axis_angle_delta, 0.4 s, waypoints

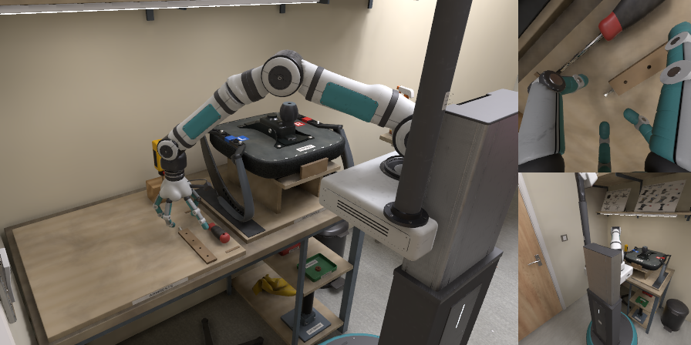R 582 410 62, 0 -1 -100, 0 100 -1, 71, tips 0 -52 146, 113 -37 129, 24 32 142, -23 31 141, -112 -36 129. Base. Camera -426 854 791, 71 -54 -46, -60 -80 2

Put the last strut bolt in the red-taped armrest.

position: -0.1 0.1 -0.3; gripper: 4.0; thumb: 0.0 1.8 -1.0; index: 0.0 0.0 0.0; middle: -1.0 -1.4 -1.0; ring: 1.1 -1.4 -0.9; little: 0.0 0.0 0.0
